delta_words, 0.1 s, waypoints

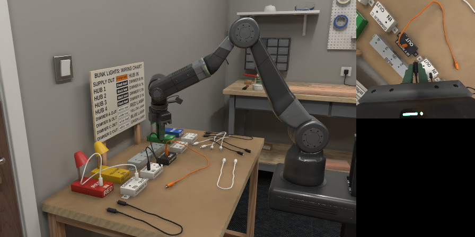R -75 421 1237, 0 99 16, 52 14 -85, 12. Base. Camera 567, 0 27 96, 100 1 0

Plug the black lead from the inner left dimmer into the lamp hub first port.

R left 17 up 3 away 4 tipnear 3 cw 5 tipleft 6 close 12 B500500500
